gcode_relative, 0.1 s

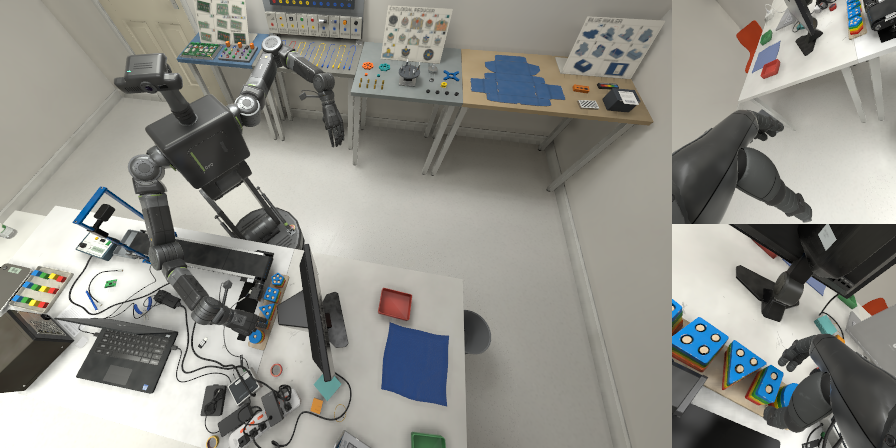R 621 -287 95, 0 0 -100, 84 54 0, 57, tips 15 11 125, 24 82 126, 7 83 126, -10 42 60, -22 40 54. L 247 474 301, 1 0 -100, -91 42 -1, 96, tips 15 12 123, 21 -106 124, 4 -106 125, -13 -107 122, -28 -104 102. Base. Camera 963 -116 1163, -36 30 -88, 68 73 -3

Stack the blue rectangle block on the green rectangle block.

T1 G91 G1 X-10.6 Y-9.3 Z15.7 A0.0 B0.0 C0.0 S56.6
T1 M100 (ring) 0.0 -1.2 2.1
T1 M100 (little) -0.1 -1.4 1.2
